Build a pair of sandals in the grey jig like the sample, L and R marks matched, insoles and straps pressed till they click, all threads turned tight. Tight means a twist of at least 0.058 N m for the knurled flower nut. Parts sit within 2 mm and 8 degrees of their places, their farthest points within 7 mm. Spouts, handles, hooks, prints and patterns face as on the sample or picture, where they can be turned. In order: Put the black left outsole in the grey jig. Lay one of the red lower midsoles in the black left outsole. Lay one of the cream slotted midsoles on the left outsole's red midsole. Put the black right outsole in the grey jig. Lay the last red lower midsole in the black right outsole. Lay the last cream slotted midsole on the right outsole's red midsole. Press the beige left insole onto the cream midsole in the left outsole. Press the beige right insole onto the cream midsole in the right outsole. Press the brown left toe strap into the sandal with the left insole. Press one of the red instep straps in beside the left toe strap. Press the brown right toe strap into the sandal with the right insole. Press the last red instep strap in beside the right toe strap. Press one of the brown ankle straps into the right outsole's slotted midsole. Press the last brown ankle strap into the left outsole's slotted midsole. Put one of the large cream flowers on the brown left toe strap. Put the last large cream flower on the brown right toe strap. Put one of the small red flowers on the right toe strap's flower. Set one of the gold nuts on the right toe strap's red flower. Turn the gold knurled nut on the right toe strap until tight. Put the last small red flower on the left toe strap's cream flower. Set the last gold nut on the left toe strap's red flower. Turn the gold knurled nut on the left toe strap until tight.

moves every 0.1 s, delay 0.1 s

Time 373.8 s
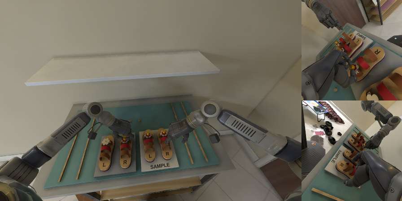C543 R528631321500600500401500489043t515507625i515587625m507543574r490540566l478539559e611584276 L463644333499600500400499496007t518469606i518437608m506456568r490458560l479460554e392604275

L499500498500445500500m500500502l500500502
L499500499500447500500t500496501i500504500m500500505r500501505l500501504
L499498500501459499500i500505500
L499498500501475500500t500499500i500505500l500500502
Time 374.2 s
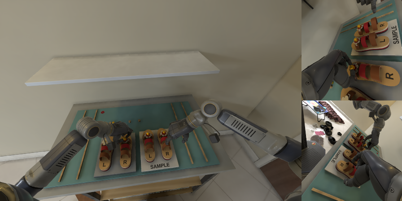C543 R528631321500600501401500489043t515507625i515587625m507543574r490540566l478539559e611584277 L463644333500600500434499425006t518468606i518438608m506457571r491460563l479461557e395614259

L500500499500495501500t500499498i500501498
L500501499499514501500t501496497i501503497m500500497r499500498l500499498
L500501499499534501500t501493496i501504496r500500497l501500497
L500500499500548500500m500500497r500500497l501499497
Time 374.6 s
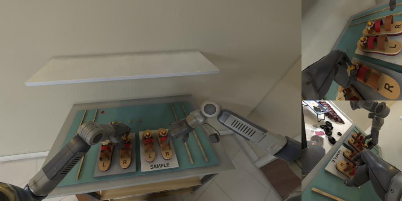C543 R528631321500600500401500489043t515507625i515587625m507543574r490540566l478539559e611584277 L463644333500600500443500418004t518467606i518440607m506456573r490460566l478461559e396616258

L500500500500554499500t500494498i501506498m500500497r500500497l501499498
L501499500500556499500m500500497r500500497l501500498
L502499499500556500500m500500497r500500497l500500498
L502499499500556500500t500495498m500500497r500500497l500500498
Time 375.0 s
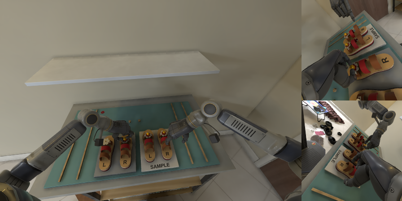C543 R528631321500600501401500489043t515507625i515587625m507543574r490540566l478539559e611584277 L463644333499600500402499479003t518466606i518440607m506456569r490460562l479460555e389603271

L502499498499556500500
L501499498500554499500t501496498i501505498m500500498l500500499e524479548
L501499498500541499500t500499499i500502499m500500501r500500501
L500499498500524500500t500501500i500499500l500500501
